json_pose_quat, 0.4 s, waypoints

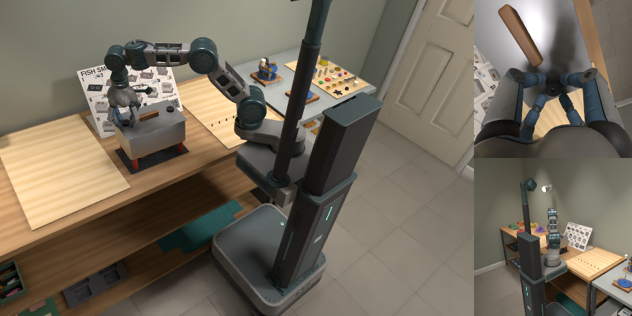R 464 492 206, 0 0 -100, -26 97 0, 42, tips 0 -31 158, 30 0 157, 0 31 157, -31 0 158. Base. Camera -599 907 1063, 53 -51 -68, -63 -77 9
{"arm": {"position": [0.464, 0.492, 0.206], "rotation": [0.002, -0.131, 0.991, 0.002], "gripper": 0.042, "thumb": [0.000, -0.031, 0.158], "index": [0.030, 0.000, 0.157], "middle": [0.000, 0.031, 0.157], "ring": [-0.031, 0.000, 0.158]}, "base": [0.000, 0.000, 0.000]}

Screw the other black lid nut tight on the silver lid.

{"arm": {"position": [0.464, 0.491, 0.206], "rotation": [0.001, -0.533, 0.846, -0.001], "gripper": 0.043, "index": [0.031, 0.000, 0.157], "ring": [-0.031, 0.000, 0.157]}}
